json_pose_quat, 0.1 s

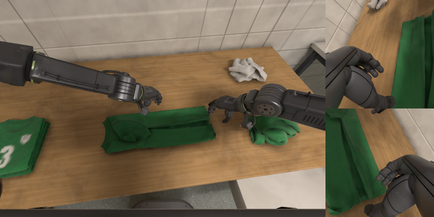R 443 -211 914, 0 0 -100, 69 72 0, 43, tips 12 11 104, 18 67 105, 3 67 105, -10 68 102, -23 70 92. L 484 39 922, 0 0 -100, -75 67 1, 44, tips 12 -11 104, 18 -67 105, 3 -68 105, -10 -68 102, -23 -70 92. Base. Head 0 55. Camera 126 -1 1424, 57 0 -82, 0 -100 0
{"right": {"position": [0.443, -0.211, 0.914], "rotation": [0.000, -0.371, -0.929, -0.001], "gripper": 0.043, "thumb": [0.012, 0.011, 0.104], "index": [0.018, 0.067, 0.105], "middle": [0.003, 0.067, 0.105], "ring": [-0.010, 0.068, 0.102], "little": [-0.023, 0.070, 0.092]}, "left": {"position": [0.484, 0.039, 0.922], "rotation": [0.001, 0.408, -0.913, -0.002], "gripper": 0.044, "thumb": [0.012, -0.011, 0.104], "index": [0.018, -0.067, 0.105], "middle": [0.003, -0.068, 0.105], "ring": [-0.010, -0.068, 0.102], "little": [-0.023, -0.070, 0.092]}, "base": [0.000, 0.000, 0.000], "head": [-0.001, 0.960]}

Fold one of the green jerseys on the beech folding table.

{"right": {"position": [0.439, -0.212, 0.912], "rotation": [0.001, -0.305, -0.952, -0.001], "gripper": 0.046, "thumb": [0.012, 0.010, 0.104], "index": [0.018, 0.069, 0.105], "middle": [0.003, 0.068, 0.105], "ring": [-0.010, 0.069, 0.102]}, "left": {"position": [0.493, 0.012, 0.922], "rotation": [0.002, 0.356, -0.934, -0.001], "gripper": 0.046, "thumb": [0.012, -0.010, 0.104], "index": [0.018, -0.068, 0.105], "ring": [-0.010, -0.069, 0.102], "little": [-0.023, -0.071, 0.092]}}
